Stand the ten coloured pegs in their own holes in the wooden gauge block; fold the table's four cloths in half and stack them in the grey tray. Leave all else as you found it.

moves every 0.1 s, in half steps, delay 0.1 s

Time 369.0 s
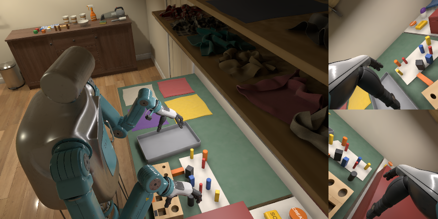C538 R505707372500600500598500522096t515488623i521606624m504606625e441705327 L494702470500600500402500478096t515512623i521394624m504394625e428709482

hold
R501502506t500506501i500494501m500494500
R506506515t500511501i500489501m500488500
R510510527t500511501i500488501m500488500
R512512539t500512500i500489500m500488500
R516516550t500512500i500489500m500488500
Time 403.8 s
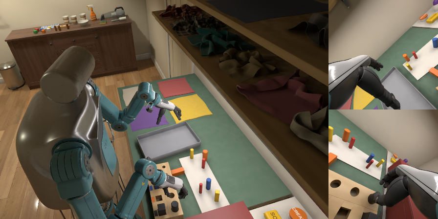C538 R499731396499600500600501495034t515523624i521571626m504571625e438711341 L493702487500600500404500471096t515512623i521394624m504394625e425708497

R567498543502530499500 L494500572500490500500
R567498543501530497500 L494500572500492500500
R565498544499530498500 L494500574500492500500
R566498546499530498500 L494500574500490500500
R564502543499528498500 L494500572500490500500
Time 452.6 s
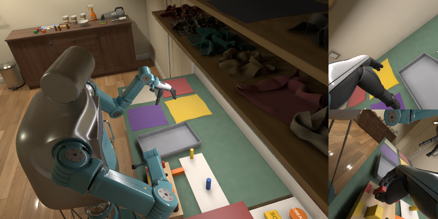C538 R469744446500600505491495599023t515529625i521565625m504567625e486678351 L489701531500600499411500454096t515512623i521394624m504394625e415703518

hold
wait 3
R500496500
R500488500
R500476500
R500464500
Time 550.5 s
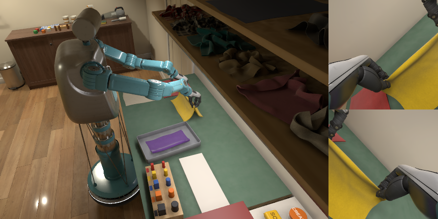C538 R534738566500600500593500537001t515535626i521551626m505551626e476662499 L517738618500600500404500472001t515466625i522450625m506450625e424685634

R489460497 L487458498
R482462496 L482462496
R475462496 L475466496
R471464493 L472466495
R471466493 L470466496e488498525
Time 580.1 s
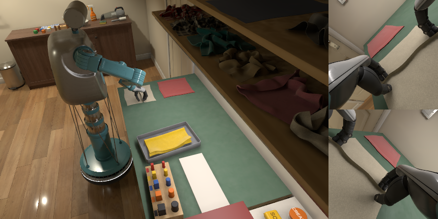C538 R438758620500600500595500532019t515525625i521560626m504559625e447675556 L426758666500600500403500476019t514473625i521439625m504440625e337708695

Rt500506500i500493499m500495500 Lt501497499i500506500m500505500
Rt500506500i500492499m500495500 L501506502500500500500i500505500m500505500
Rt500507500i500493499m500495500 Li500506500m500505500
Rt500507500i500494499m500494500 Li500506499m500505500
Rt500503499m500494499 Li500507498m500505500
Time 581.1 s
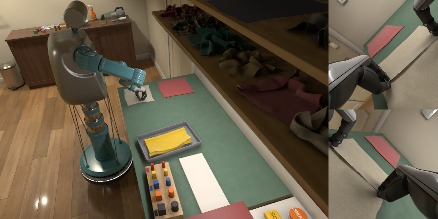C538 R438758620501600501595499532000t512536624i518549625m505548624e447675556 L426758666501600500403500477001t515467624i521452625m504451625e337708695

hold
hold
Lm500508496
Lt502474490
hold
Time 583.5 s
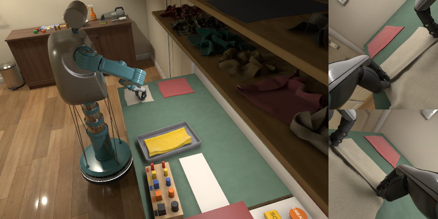C538 R438757620500600500595500532000t514538624i522548625m505548625e447675556 L426757666500600500403500476000t516465624i522451625m505454625e337708695

R502472499e511480499 L501472502
R502470499e510480497 L501470502
R502470499e507482496 L500470500
R500470500 L500470500
R500470500 L500470500
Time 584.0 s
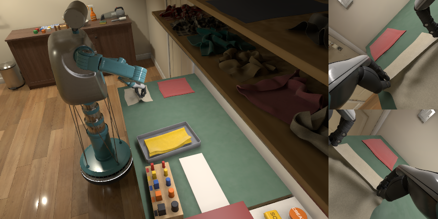C538 R438750620500600500595500532000t514538624i522548625m505548625e449670555 L426750666500600500403500477000t516465624i522451625m505454625e338707697

R500470500 L500470500
R500470500 L502470499e511492512
R500470500 L501470502e513492511
R500470500 L500470500
R502474499 L500474500
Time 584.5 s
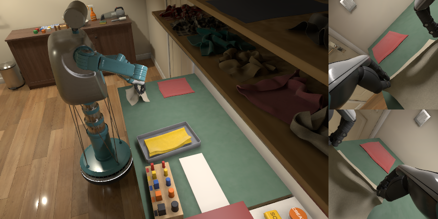C538 R438742620500600500595500532000t514538624i522548625m505548625e450666554 L426742666500600500403500476000t516465624i522451625m505454625e341705699

R500478500 L500478500
R500484500 L500484500
R499490498e504488500 L500488500
hold
R500498500
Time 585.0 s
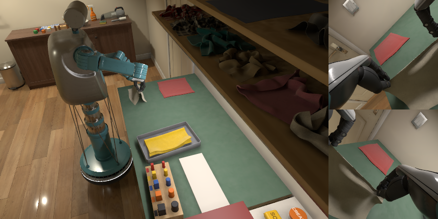C538 R438737619500600500595500532000t514538624i522548625m505548625e452663553 L426737666500600500403500476000t516465624i522451625m505454625e342705700

hold
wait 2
R500496500 L500494500
R500490500 L500488500
R500482500 L500482500
R500476500 L500478500
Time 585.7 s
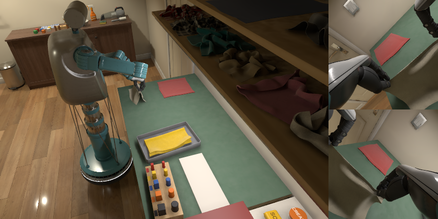C538 R438735620500600500595500532000t514538624i522548625m505548625e452662554 L426735666500600500403500476000t516465624i522451625m505454625e343705700

R502470499 L501470502
R503464501 L503466501
R504464500 L505464502
R510466501e508472493 L508464502
R514466501e506470494 L514466504
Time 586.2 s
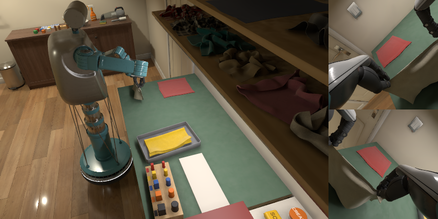C538 R439727620500600500595500532000t514538624i522548625m505548625e453658552 L427727666500600500403500477000t516465624i522451625m505454625e346703700

R518468504 L518468504
R519468506 L521470505
R521468505 L521468505
R520470503 L521468505
R521470505 L518470504
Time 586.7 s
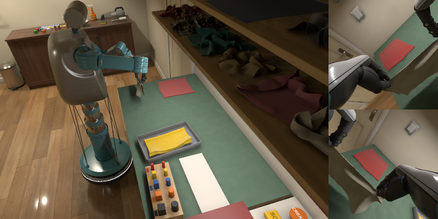C538 R443719621500600500595500532000t514538624i522548625m505548625e454652551 L431719667500600500403500476000t516465624i522451625m505454625e353701700

R518472504 L518472504
R515476503 L515478503
R513482502 L511484503
R507490501 L508488502
R504494500
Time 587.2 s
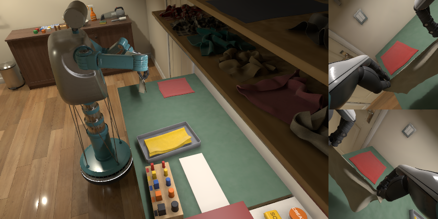C538 R448712622500600500595500532000t514538624i522548625m505548625e455648549 L435712668500600500403500476000t516465624i522451625m505454625e359698700

Re502490499
hold
hold
hold
hold
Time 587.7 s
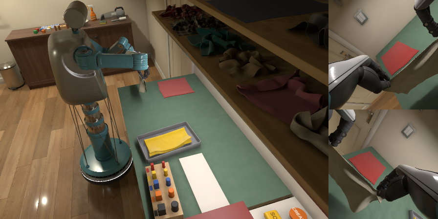C538 R448711622500600500595500532000t514538624i522548625m505548625e455646549 L436712668500600500403500476000t516465624i522451625m505454625e360698700

hold
hold
hold
hold
hold
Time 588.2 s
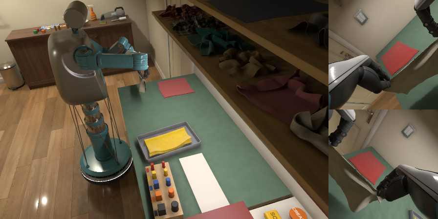C538 R448711622500600500595500532000t514538624i522548625m505548625e455646549 L436712668500600500403500476000t516465624i522451625m505454625e360698700

R502500504500502500500 L507498505500502500500
R505500509500504500500 L515498510500506500500
R509500513500506500500 L522498515500508500500
R511498517500508500500 L528500521500512500500
R514498522500510500500 L537498526500514500500
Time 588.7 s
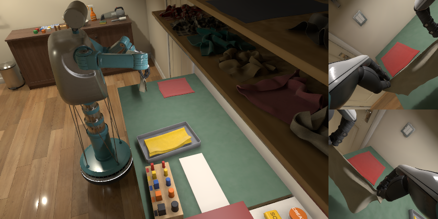C538 R449711624500600500596500529000t514538624i522548625m505548625e455646550 L439711671500600500402500481000t516465624i522451625m505454625e361697701

R516498525500512500500 L544498531500516500500
R517500527500512500500 L547498531499518498500
R520498528500512500500 L547498531499518498500
R518498529502514499500 L547498531500518500500
R518498529502514499500 L548496531500518500500
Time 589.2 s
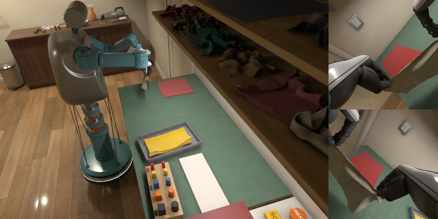C538 R454711630500600500598500518000t514538624i522548625m505548625e454647558 L451711678500600500400500496000t516465624i522451625m505454625e365692704

R518498529500514500500 L548498529499518498500
R519498531500514500500 L546498530501518497500
R517498532500512500500e493494538 L546498530502518499500
R517498532500512500500e492496536 L548498529500518500500
R517498527500512500500 L543498524500516500500
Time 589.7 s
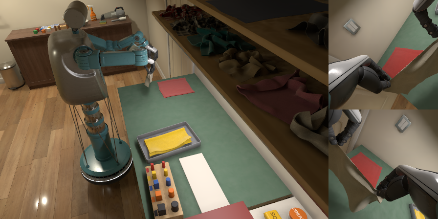C538 R459710639500600500600500506000t514538624i522548625m505548625e453648567 L463710686499600500401499513000t516465624i522451625m505454625e372685704

R512500523500510500500 L534498520499514498500
R510500518502508499500 L525498516501510497500
R507498512 L517498511502506499500
R505498504500502500500 L510500506500504500500
R501500502
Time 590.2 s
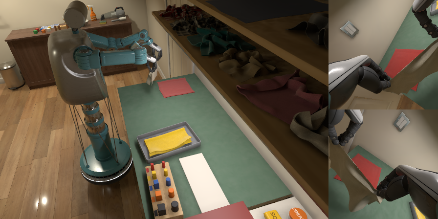C538 R461710644500600501600500499000t514538624i522548625m505548625e451648573 L471710691500600500403500522000t516465624i522451625m505454625e378680703

R500500500
hold
hold
hold
hold
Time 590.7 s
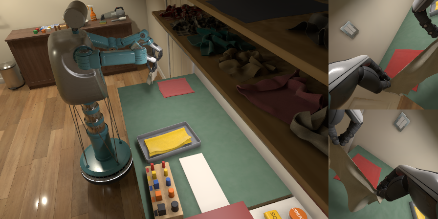C538 R461710644499600500600501498000t514538624i522548625m505548625e451648573 L471710691500600500403500523000t516465624i522451625m505454625e379679703

R502500499
hold
hold
hold
hold
B501499496
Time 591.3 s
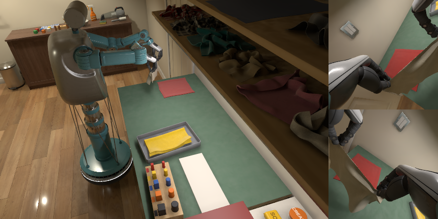C538 R462710644499600500600501498000t514538624i522548625m505548625e451648573 L471710691500600500403500523000t516465624i522451625m505454625e379679703

B503496488
B505492478
B507489468
B509486459
B511483451
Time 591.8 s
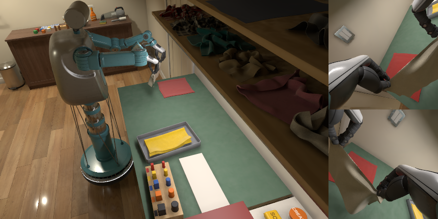C538 R467710634500600500600500492000t514538624i522548625m505548625e452648564 L479710681500600500404500529000t516465624i522451625m505454625e388679699

B512480444
B513478437
B515476431
R499500498 B516474427
B516473424
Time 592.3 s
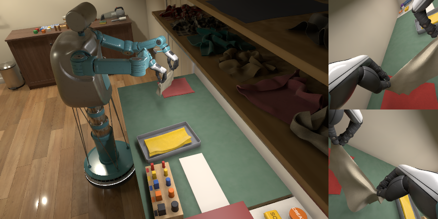C538 R482710598500600500596500470000t514538624i522548625m505548625e452648533 L504710641500600500413500549000t516465624i522451625m505454625e419679678

B516472421
B516472420
B516472420
B516472422
B516473425
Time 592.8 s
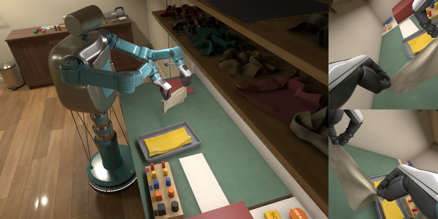C538 R488710545500600501582501443000t515538624i522548625m505548625e441648492 L522710580499600500432500573000t516465624i522451625m505454625e452679641

B515475429
B514477434
B513480440
Rt503526489 B511482448
B510485456
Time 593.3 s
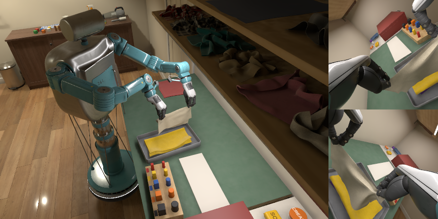C538 R481710499500600501565501424000t515538624i522548625m505547625e421648461 L522710524500600500453500588000t516465624i522451625m505454625e471679601

B508488464
B506491473
B504494483
B502497493
hold
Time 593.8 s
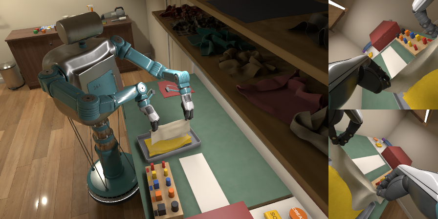C538 R473710479500600501555501416000t515539624i522549625m505548625e409648448 L517710498500600500464500593000t516465624i522451625m505454624e476679581

hold
hold
hold
hold
hold
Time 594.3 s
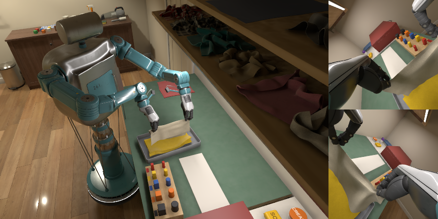C538 R473710479500600501555501416000t515539624i522549625m505548625e409648448 L517710497500600500465500594000t516465624i522451625m505454624e476679581

hold
L500500500
hold
hold
hold
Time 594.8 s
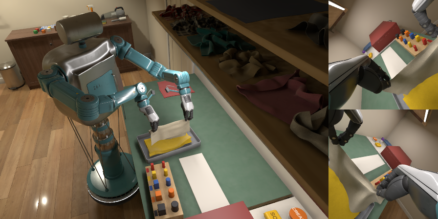C538 R473710479500600501555501416000t515539624i522549625m505548625e409648448 L517710497500600500465500594000t516465624i522451625m505454624e476679581

hold
hold
hold
hold
R501504497 L502502499
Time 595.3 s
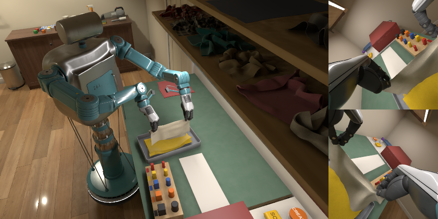C538 R473710479500600501555501416000t515539624i522549625m505548625e409648448 L517710497500600500465500594000t516465624i522451625m505454624e476679581

R503508496 L501506497
R503512494 L502510495
R502516492 L503512494
R503520489 L504516491
R504524486 L503518489
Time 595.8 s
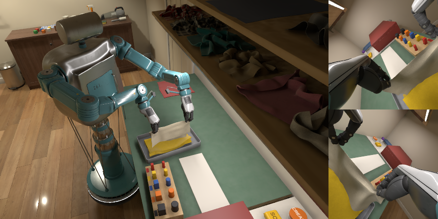C538 R474713477500600500555500416000t515539624i522549625m505548625e409650448 L518712496500600500465500594000t516465624i522451625m505454624e476680580

R506526485498502501500 L503520489
R506528485 L504520491
R503528489 L504520491
R502528492 L503522494
R501526497 L501522497
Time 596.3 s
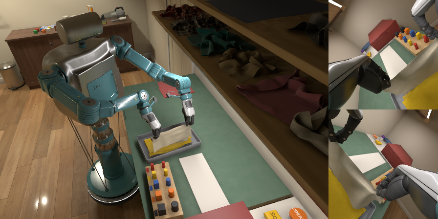C538 R475720474499600500554500416000t515539624i522549625m505548625e408653448 L519717494500600500465500594000t516465624i522451625m505454624e475680577

R499524503 L500524504
R493522513 L497520511
R492518518 L493518517
R491514521e505504509 L493514517
R492512518e503502505 L494512515
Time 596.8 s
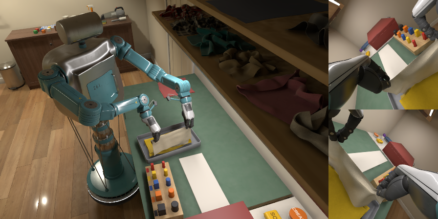C538 R474726476499600500554500416000t515539624i522549625m505548625e408657450 L518723495500600500465500594000t516465624i522451625m505454624e473683578

R494508515e503502505 L497508511
R496506509 L498506508
hold
hold
hold
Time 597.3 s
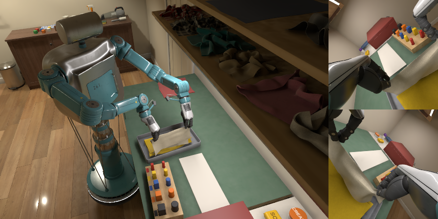C538 R473728479499600500554500416000t515539624i522549625m505548625e409658451 L517725498500600500465500594000t516465624i522451625m505454624e473684581

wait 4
R501500502
hold
hold
hold
R497504504 L497504504
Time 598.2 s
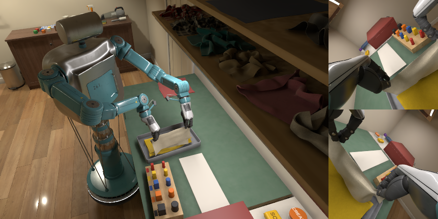C538 R473728479499600500554500416000t515539624i522549625m505548625e410658451 L517725498500600500465500594000t516465624i522451625m505454624e473684581

R495506507 L498508508
R495510512501500497500 L496512514
R494514515 L495514516
R492518518 L491518521
R489520522 L490522524
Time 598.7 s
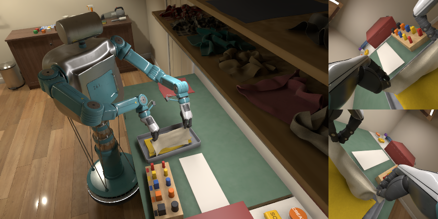C538 R472730482501600500554500416000t515539624i522549625m505548625e410660452 L516727501500600500465500594000t516465624i522451625m505454624e472686584

R488522525 L491524525499502498500
R490522524 L491524525
R492522523 L491526525
R491524521 L490526524
R491524521 L490526524
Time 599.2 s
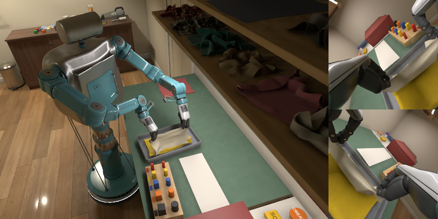C538 R469736488501600500554500416000t515539624i522549625m505548625e411664456 L513734507501600500465501594000t516465624i522451625m505454624e470691591

R489524522 L490526524
R489524522e506510515 L492526523
R491522521 L492526523
R492522523 L492526523
R491524521 L490526524
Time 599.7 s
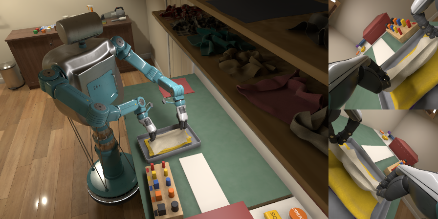C538 R467742494501600500554500416000t515539624i522549625m505548625e412667460 L511741513501600500465501594000t516465624i522451625m505454624e467694597

R491524521 L492526523
R493522520 L492528523
R493520517 L493526517
R493516513 L494520515
R494514510 L497516511
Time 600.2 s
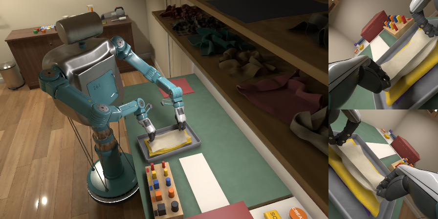C538 R465748499501600500554500416000t515539624i522549625m505548625e412672464 L509747518501600500465501594000t516465624i522451625m505454624e464697602

R497510506 L497512506
L499506503
R500502500
hold
hold
hold
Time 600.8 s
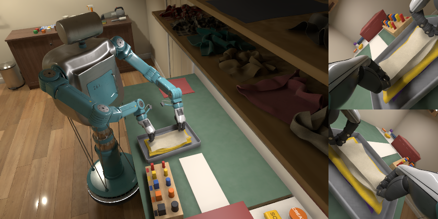C538 R464750500501600500554500416000t515539624i522549625m505548625e412674466 L508749520501600500465501594000t516465624i522451625m505454624e463697604

Rt503522491i497485493m499496497 L501502502t502477491i497515493m500505497
R498502501t501507496i499500498m499507499 L499502503501500502500t500491497i499498500m499492500
R497504504t500490499i500515501m499515500 L499504503t499507500i499484501m500482502
R497504504t500484500i500521500m500518501 L498504501t499513501i500479501m500480501
R499504503t500482501i499520500m500515501 L498504501500498500500t499515501i499482500m500486500
R499504503t500490501i499510500m500510501 L498504501t499508500i499490499m500490499
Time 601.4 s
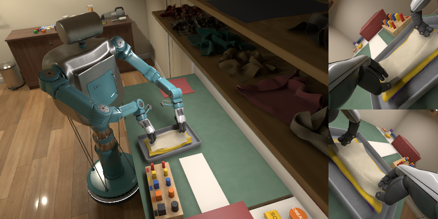C538 R464750500501600500554500416022t515528624i522565626m504564625e412674466 L508750520500600500465500594023t515473624i522435626m504436626e463697604

R499502503t500497501 Lt500503500
Lm500497500
hold
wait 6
R500496500t500496500i500504500m500504500 L500496500t500505500i500495500m500494500
R500492500499500503500t500495500i500505500m500506500 L500492500
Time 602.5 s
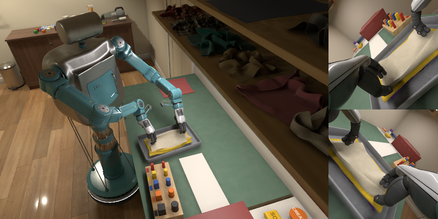C538 R464751501501600500554500416035t515522625i521572626m504571625e412674466 L508750520500600500465500593035t515478624i521428625m504428625e463698604

R500486500 L500486500
R499482503 L500482500
R498478501 L501476502
R500474500 L499474503
R501476502e506482494 L498476501500502500500
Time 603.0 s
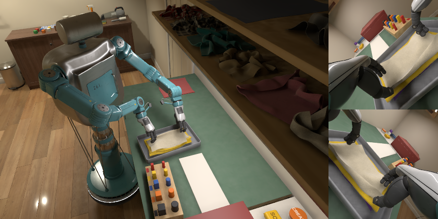C538 R464746501500600500554500416044t515517625i521576626m504577626e412673465 L508746521500600500464500593045t515483624i521424625m504423625e464697605

R499480503 L500480500
R501484502 L500484500
R500488500 L500488500
hold
hold
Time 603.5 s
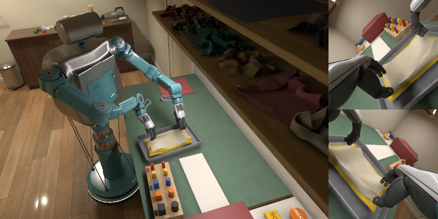C538 R464742501500600500554500416044t515517625i521576626m504577626e413670464 L508741521500600500465500594045t515483624i521424625m504423625e465696606

hold
R501490497t500497500i500503500m500502500 L503490496t500503500i500497500m500498500
R503480494 L504478491
R505466488 L506466485
R507458483 L507458480
R513454470 L513454466
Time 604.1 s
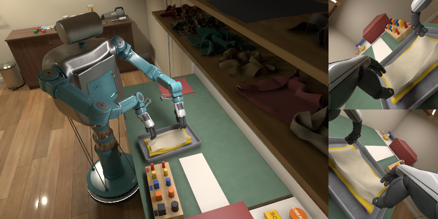C538 R464738500499600500554500416049t515515625i521579626m504579626e413668463 L508737519500600500465500594049t515485624i521421625m504421625e466695604

R521458455e494464469 L521456450
R525464441e490464465 L526464438
R527468433e487470464 L528468435
R529470432e486472466 L527470433
R528472435 L527470433
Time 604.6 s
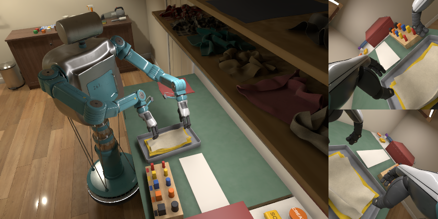C538 R469727488499600500554500416049t515515625i521579626m504579626e411659454 L514727506499600500465500594050t515486624i521421625m504421625e472689590

R523474442 L525474441
R519478451 L519480451
R514484463 L515486465
R512490475 L512488475
R506494485 L507494487
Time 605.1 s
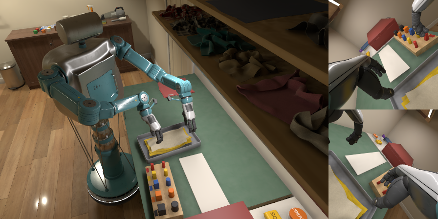C538 R475721474499600500554500416049t515515625i521579626m504579626e408655448 L519721492499600500465499594050t515486624i521421625m504421625e474680574

L502498495
R500500500
hold
hold
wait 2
R496504509t500504500i500497500m500497500 L496504509t500496500i500502500m500502500
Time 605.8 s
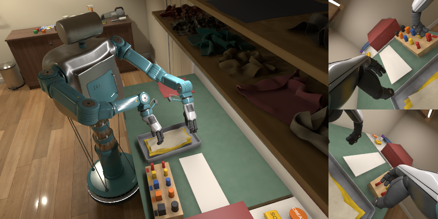C538 R476720472499600500554500416049t515515625i521579626m504579626e408654448 L520720490500600500465500594050t515486624i521421625m504421625e474678572

R492508518t500506500i500495500m500495500 L491508521t500494500i500505500m500505500
R487514530t500506500i500494500m500494500 L487514534
R484518538t500505500i500495500m500495500 L484518545t500495500i500504500m500505500
R478524548t500507499i500495499m500497499 L479526557t500499500i501500500m500500501
R476528556499500498500t500501500i500498500m500499500e512518523 L475530566500498500500t501493499i500504500m500502500
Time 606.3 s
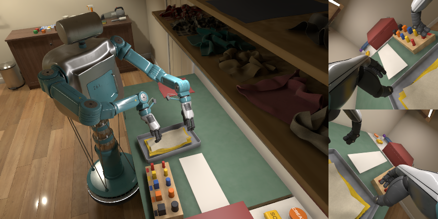C538 R473724478499600500554500416036t515522625i521572626m504572626e409656450 L517723498500600500465500594038t515479625i521426625m504427625e473683580

R473530560e515518528 L473530572t500499500i500502500m500502500
R472532561t500498500 L473530572t500496499i500503500m500503499
R474536557 L475536566t500502500i500501500m500501500
R478544551 L475544559
R484546538 L481548545
